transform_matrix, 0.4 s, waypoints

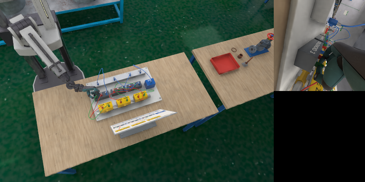R 618 369 873, 88 33 -34, -35 94 1, 0, tips 16 36 105, 19 58 104, 7 32 70, -8 29 64, -17 31 56. Base. Camera 1257 347 2276, -38 23 -90, 35 93 9
matrix: -0.323 -0.350 0.879 0.618 -0.108 0.937 0.333 0.369 -0.940 0.012 -0.341 0.873; gripper: 0.000; thumb: 0.016 0.036 0.105; index: 0.019 0.058 0.104; middle: 0.007 0.032 0.070; ring: -0.008 0.029 0.064; little: -0.017 0.031 0.056
base: 0.000 0.000 0.000

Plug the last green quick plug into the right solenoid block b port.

matrix: -0.323 -0.350 0.880 0.619 -0.108 0.937 0.333 0.370 -0.940 0.012 -0.340 0.879; thumb: 0.021 0.055 0.090; index: 0.023 0.040 0.091; middle: 0.007 0.033 0.070; ring: -0.008 0.029 0.063; little: -0.016 0.031 0.057
